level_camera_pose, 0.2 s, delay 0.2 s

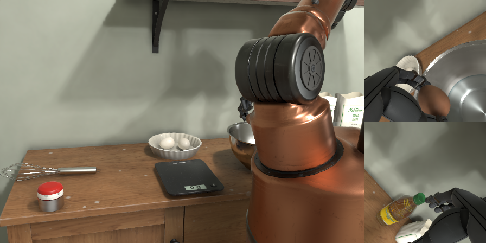R 438 115 1199, 0 100 0, -26 0 96, 81, tips 13 -10 103, 18 89 104, 3 90 105, -11 90 102. L 245 309 1090, 12 99 -9, 67 -14 -73, 50, tips 13 -7 105, 20 -69 106, 5 -70 105, -9 -36 47. Camera 1280, 1 29 96, 100 -3 0
R610529550500600500474500596081t500500500i500500500m500500500r500500500 L561577523512599491567486427050t500500500i500500500m500500500r500500500

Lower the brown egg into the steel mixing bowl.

R609529550 L570593520511599488561483423035t500492500i500504500m500505499
